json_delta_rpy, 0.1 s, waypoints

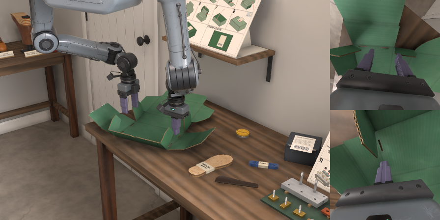R 312 -120 46, 0 0 -100, 5 100 0, 0. L 330 126 88, 3 0 -100, 100 -4 3, 60. Base. Camera -1021 -898 850, 77 48 -42, 53 -85 0

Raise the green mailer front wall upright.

{"right": {"position": {"x": -1.4, "y": 0.1, "z": -0.2}, "rotation": {"roll": 0.0, "pitch": 0.1, "yaw": 0.0}}, "left": {"position": {"x": -6.2, "y": -0.2, "z": -7.7}, "rotation": {"roll": -0.2, "pitch": 1.8, "yaw": -0.3}}, "base": {"forward": -0.2, "left": 0.3, "turn_left": 0.0}}
